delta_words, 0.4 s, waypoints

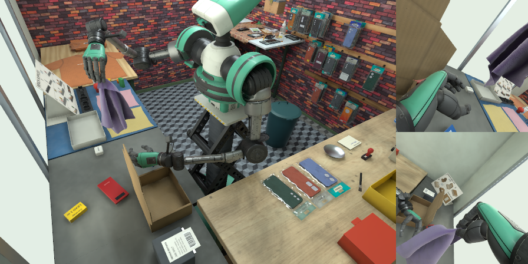R -369 416 828, -1 95 -31, 21 -30 -93, 0, tips 13 37 125, 20 49 125, 4 49 125, -12 47 122, -28 49 110. L -269 741 776, -56 25 79, 82 9 56, 40, tips 15 -19 124, 21 -74 126, 4 -74 125, -12 -75 122, -27 -77 109. Base. Camera 869, 1 63 77, 100 -2 0

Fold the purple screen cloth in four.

R right 0t505529488i499484493m501492497r500501500l500501500 L right 0 ccw 1 open 1t500500500i500500500m500500500r500500500l500500500 B500500500
